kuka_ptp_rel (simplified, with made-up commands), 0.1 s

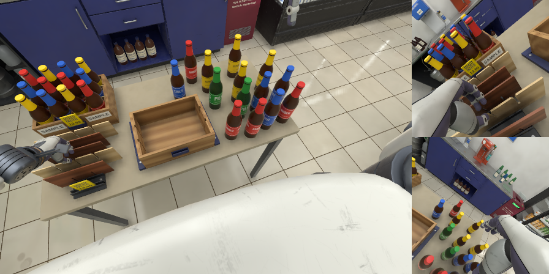R joints 87 72 -54 118 -102 93 -138, 489 -330 522, 0 0 -100, 100 0 0, 96, tips 15 -12 123, 21 106 124, 4 106 125, -13 107 122, -28 104 102. L joints 40 65 -67 104 33 -47 56, 529 333 133, 0 0 -100, -100 0 0, 14, tips 15 -34 124, 24 -66 126, 6 -60 125, -10 -40 66, -22 -39 60. Torso joints 812. Base. Head -20 61. Camera 112 -23 746, 46 -17 -87, -35 -94 0

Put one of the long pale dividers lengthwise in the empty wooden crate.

L: PTP_REL {A1 -0.57, A2 -0.56, A3 -0.09, A4 -0.78, A5 -0.78, A6 0.56, A7 0.31}
L: GRIP(15.1)
L: SET_index({index_x 0.0, index_y 4.0, index_z 0.3})
